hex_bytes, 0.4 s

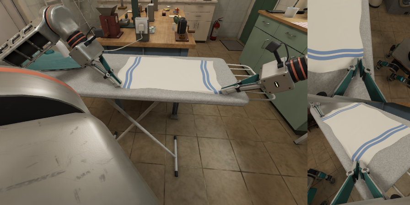R 282 319 405, -59 70 42, 54 -5 84, 3. L -155 319 457, 57 82 -11, -25 4 -97, 7. Camera 1219, 0 69 72, 100 0 0

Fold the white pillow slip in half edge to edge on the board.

7FE8087FD807803807FF37FB7F5802800800800FC1
